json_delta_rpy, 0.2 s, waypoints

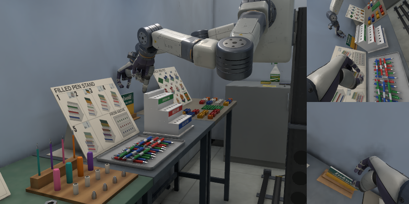R 780 -78 1022, 0 0 -100, 100 -1 0, 23, tips 15 28 125, 24 65 125, 6 66 125, -10 40 66, -21 39 59. L 447 346 1072, 15 8 -99, -50 87 -1, 7, tips 15 -31 124, 15 -62 126, 6 -44 75, -10 -40 66, -22 -39 59. Base. Camera -65 1373 1221, 41 -89 -17, -91 -42 -1

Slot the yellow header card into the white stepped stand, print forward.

{"right": {"position": {"x": -0.4, "y": 0.9, "z": -11.0}, "rotation": {"roll": 0.0, "pitch": 0.0, "yaw": -0.5}, "thumb": {"thumb_x": 0.2, "thumb_y": 0.5, "thumb_z": 0.3}, "index": {"index_x": 0.0, "index_y": 0.1, "index_z": 0.0}, "middle": {"middle_x": 0.0, "middle_y": 0.1, "middle_z": 0.0}, "ring": {"ring_x": -0.1, "ring_y": 0.4, "ring_z": 0.6}, "little": {"little_x": 0.2, "little_y": 0.0, "little_z": -0.1}}, "left": {"position": {"x": 0.0, "y": 0.0, "z": 0.2}, "thumb": {"thumb_x": 0.0, "thumb_y": 0.1, "thumb_z": 0.0}, "index": {"index_x": -0.4, "index_y": -0.1, "index_z": 0.2}, "middle": {"middle_x": 0.0, "middle_y": 0.1, "middle_z": 0.0}, "ring": {"ring_x": 0.0, "ring_y": 0.0, "ring_z": 0.1}, "little": {"little_x": 0.7, "little_y": 0.3, "little_z": -0.7}}, "base": {"forward": 0.0, "left": -0.1, "turn_left": 0.0}}
